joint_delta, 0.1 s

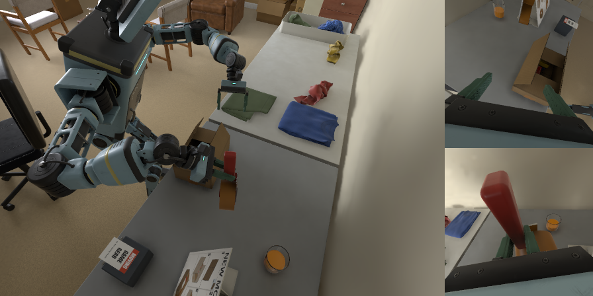R joints 110 89 -78 108 67 -43 31, 567 -515 332, 87 -1 -49, -3 -100 -3, 22. L joints 118 10 -97 69 129 -51 -46, 566 -109 246, -3 -71 -70, -100 4 0, 108. Torso joints 441. Base. Camera 542 -879 905, -1 63 -78, 100 5 3

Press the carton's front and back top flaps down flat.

R501501501502498499501478 L500501500503499502501500 B489533467
